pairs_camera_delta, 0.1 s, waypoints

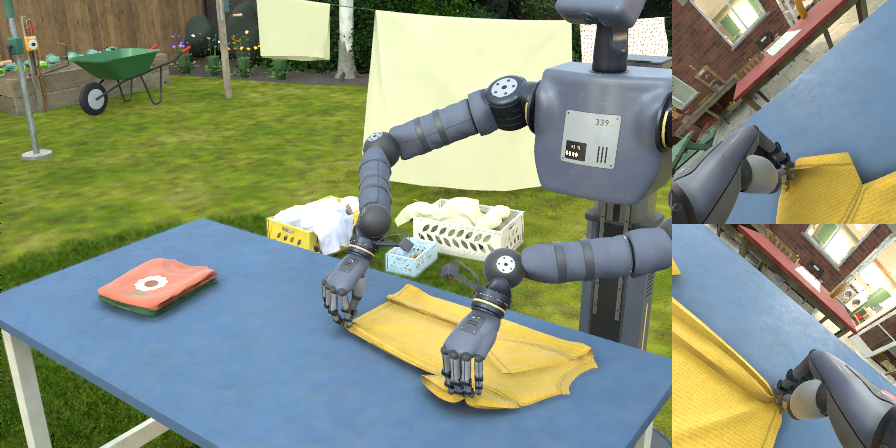R 25 205 1592, 0 95 31, -67 23 -70, 0, tips 13 41 124, 22 50 126, 3 51 127, -13 47 122, -27 49 109. L 212 283 1302, -1 96 29, 67 -21 71, 0, tips 16 -42 125, 22 -54 126, 3 -48 126, -12 -47 122, -28 -49 110. Base. Camera 785, -4 -93 -35

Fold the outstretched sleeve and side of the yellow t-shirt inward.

R: position x=+2 y=-14 z=-1 rotation rx=-2.9 ry=-0.8 rz=+2.5 grip=+1 thumb thumb_x=+9 thumb_y=+46 thumb_z=-29 index index_x=-4 index_y=-26 index_z=-15 middle middle_x=+2 middle_y=-16 middle_z=-9 ring ring_x=+0 ring_y=+1 ring_z=+0 little little_x=+0 little_y=+0 little_z=+0 | L: position x=+8 y=-34 z=-1 rotation rx=-0.7 ry=-0.3 rz=+1.1 grip=+1 thumb thumb_x=+7 thumb_y=-46 thumb_z=-30 index index_x=-3 index_y=+27 index_z=-14 middle middle_x=+3 middle_y=+14 middle_z=-8 little little_x=+1 little_y=-1 little_z=+0 | base forward=+0 left=+0 turn_left=+0.0
